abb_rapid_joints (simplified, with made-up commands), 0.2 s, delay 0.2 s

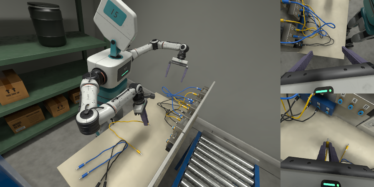R joints 92 57 -86 135 72 -86 73, 416 -191 123, 39 4 -92, 9 -100 0, 12. L joints 122 57 -109 83 128 -90 -65, 484 280 252, -1 -41 -91, -100 2 0, 128. Torso joints 371. Base. Camera 502 -760 764, -22 78 -59, 92 36 14
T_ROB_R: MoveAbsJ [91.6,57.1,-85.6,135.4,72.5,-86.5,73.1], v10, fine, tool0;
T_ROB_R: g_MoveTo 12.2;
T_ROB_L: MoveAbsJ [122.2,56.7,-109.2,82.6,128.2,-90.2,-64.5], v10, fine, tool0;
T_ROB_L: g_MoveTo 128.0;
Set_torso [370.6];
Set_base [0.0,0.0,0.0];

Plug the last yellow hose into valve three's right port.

T_ROB_R: MoveAbsJ [96.5,58.6,-83.0,128.0,73.7,-92.8,78.6], v300, fine, tool0;
T_ROB_R: g_MoveTo 0.0;
T_ROB_L: MoveAbsJ [122.3,56.6,-109.2,82.4,128.3,-90.4,-64.5], v10, fine, tool0;
Set_torso [369.5];
Set_base [0.1,0.0,0.0];
